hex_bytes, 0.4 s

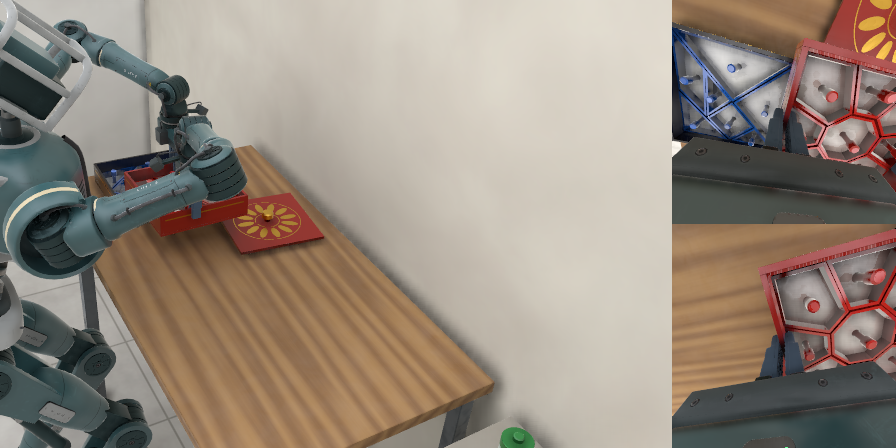R -238 973 1492, -1 100 -1, -55 0 84, 6. L -317 978 1700, 1 100 0, 55 -1 -84, 6. Base. Camera 1103, 5 55 84, 100 -9 0

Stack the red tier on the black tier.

835CA3811813806817FFF7E73707FF7E87EC80CFFF800800800
